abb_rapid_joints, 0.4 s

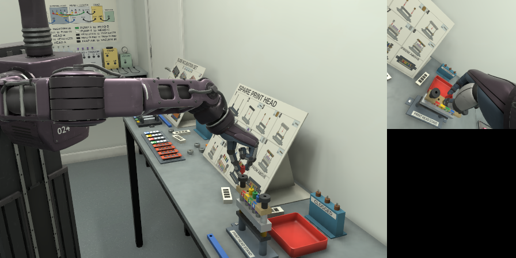R joints 100 15 -103 91 72 -52 49, 542 91 193, 0 0 -100, 80 60 0, 1, tips 13 31 105, 13 51 105, 6 36 56, -8 35 49, -18 34 45. Torso joints 719. Base. Camera 808 -657 559, -44 84 -33, 89 45 -3
MoveAbsJ [99.9,15.0,-103.4,90.9,71.9,-51.8,49.1], vmax, fine, tool0;
g_MoveTo 0.7;
Set_thumb [12.6,30.6,104.6];
Set_index [13.0,51.2,105.1];
Set_middle [5.9,36.4,56.4];
Set_ring [-8.2,35.3,49.4];
Set_little [-17.7,34.1,44.9];
Set_torso [718.8];
Set_base [0.0,0.0,0.0];

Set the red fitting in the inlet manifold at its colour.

MoveAbsJ [96.8,13.8,-103.4,84.1,79.1,-46.1,32.0], vmax, fine, tool0;
g_MoveTo 0.0;
Set_thumb [12.8,35.1,103.4];
Set_index [13.1,46.6,103.8];
Set_middle [5.8,36.5,56.6];
Set_ring [-8.2,35.3,50.4];
Set_little [-17.7,34.1,45.9];
Set_base [0.0,-0.1,0.0];
